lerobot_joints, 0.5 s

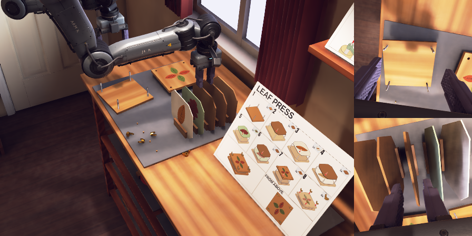R joints 12 2 5 90 4 -102 -103, 499 -299 199, 0 0 -100, -100 -7 0, 32. L joints -14 3 -30 118 -16 -105 -40, 281 55 204, 0 0 -100, 100 6 0, 94. Torso joints 766. Base. Camera -77 -1310 1024, 32 69 -65, 91 -42 1
{"right_j1.pos": 12.1, "right_j2.pos": 2.0, "right_j3.pos": 5.0, "right_j4.pos": 89.6, "right_j5.pos": 4.1, "right_j6.pos": -101.8, "right_j7.pos": -103.0, "right_grip.pos": 34, "left_j1.pos": -14.1, "left_j2.pos": 3.1, "left_j3.pos": -30.2, "left_j4.pos": 118.1, "left_j5.pos": -16.4, "left_j6.pos": -105.1, "left_j7.pos": -40.4, "left_grip.pos": 100, "t1.pos": 765.6, "forward.pos": 0.0, "left.pos": 0.0, "turn_left.pos": 0.0}

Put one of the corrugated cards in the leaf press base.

{"right_j1.pos": 11.9, "right_j2.pos": 1.6, "right_j3.pos": 5.7, "right_j4.pos": 84.5, "right_j5.pos": 3.3, "right_j6.pos": -96.6, "right_j7.pos": -103.5, "right_grip.pos": 34, "left_j1.pos": -14.1, "left_j2.pos": 3.1, "left_j3.pos": -30.2, "left_j4.pos": 118.1, "left_j5.pos": -16.4, "left_j6.pos": -105.1, "left_j7.pos": -40.4, "left_grip.pos": 100, "t1.pos": 765.6, "forward.pos": -0.1, "left.pos": 0.0, "turn_left.pos": 0.0}
